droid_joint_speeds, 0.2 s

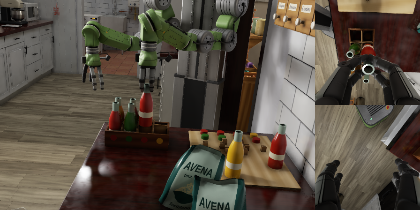R joints 24 -31 83 57 127 139 42, 419 -350 164, 0 0 -100, 49 87 0, 126, tips 18 -74 147, 18 74 147, -18 74 147, -18 -74 147. L joints -18 14 65 34 119 148 -16, 565 40 248, 0 0 -100, 90 44 0, 0, tips 19 6 145, 18 -3 145, -18 -3 145, -18 6 146. Torso joints 838. Base. Camera 1609 632 604, -84 -43 -33, -48 88 6

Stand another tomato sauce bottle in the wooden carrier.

[0.00, 0.00, 0.00, 0.00, 0.00, 0.00, 0.00, 0.00, 0.000, 0.000, 0.000, 0.000, 0.000, 0.000, 0.000, 0.000, 0.000, 0.000, 0.000, 0.000, 0.00, -0.01, -0.03, 0.03, 0.02, -0.02, 0.02, 1.00, 0.000, 0.000, 0.000, 0.000, 0.000, 0.000, 0.000, 0.000, 0.000, 0.000, 0.000, 0.000, 0.000, 0.000, 0.000, 0.00]
